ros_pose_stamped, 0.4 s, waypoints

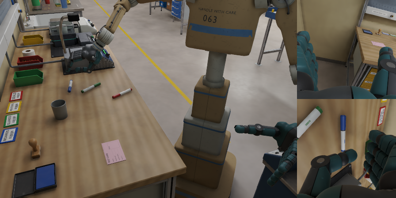R 315 -738 99, 39 -54 -75, 44 -60 66, 24, tips 0 11 166, 43 61 183, 14 61 183, -14 61 183, -43 61 183. L 625 268 149, 73 -68 -7, -65 -72 22, 156, tips 0 97 180, 43 -93 183, 14 -93 183, -14 -93 183, -43 -93 183. Camera 1310 175 721, -77 -35 -54, -42 91 0
right_pose: {position: {x: 0.3155, y: -0.7377, z: 0.0993}, orientation: {x: 0.889, y: 0.289, z: 0.108, w: 0.338}}
right_gripper: {position: 0.0242}
right_thumb: {thumb_x: 0.0000, thumb_y: 0.0106, thumb_z: 0.1657}
right_index: {index_x: 0.0427, index_y: 0.0606, index_z: 0.1833}
right_middle: {middle_x: 0.0142, middle_y: 0.0606, middle_z: 0.1833}
right_ring: {ring_x: -0.0142, ring_y: 0.0606, ring_z: 0.1833}
right_little: {little_x: -0.0427, little_y: 0.0606, little_z: 0.1833}
left_pose: {position: {x: 0.6249, y: 0.2680, z: 0.1494}, orientation: {x: 0.707, y: -0.191, z: 0.602, w: 0.320}}
left_gripper: {position: 0.1564}
left_thumb: {thumb_x: 0.0000, thumb_y: 0.0966, thumb_z: 0.1802}
left_index: {index_x: 0.0427, index_y: -0.0934, index_z: 0.1834}
left_middle: {middle_x: 0.0142, middle_y: -0.0934, middle_z: 0.1834}
left_ring: {ring_x: -0.0142, ring_y: -0.0934, ring_z: 0.1834}
left_little: {little_x: -0.0427, little_y: -0.0934, little_z: 0.1834}

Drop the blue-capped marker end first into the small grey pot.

right_pose: {position: {x: 0.2851, y: -0.7765, z: 0.0379}, orientation: {x: 0.926, y: 0.293, z: 0.079, w: 0.224}}
right_thumb: {thumb_x: 0.0000, thumb_y: 0.0113, thumb_z: 0.1653}
right_index: {index_x: 0.0427, index_y: 0.0612, index_z: 0.1836}
right_middle: {middle_x: 0.0142, middle_y: 0.0612, middle_z: 0.1836}
right_ring: {ring_x: -0.0142, ring_y: 0.0612, ring_z: 0.1836}
right_little: {little_x: -0.0427, little_y: 0.0612, little_z: 0.1836}
left_pose: {position: {x: 0.6257, y: 0.2679, z: 0.1490}, orientation: {x: 0.707, y: -0.191, z: 0.602, w: 0.320}}
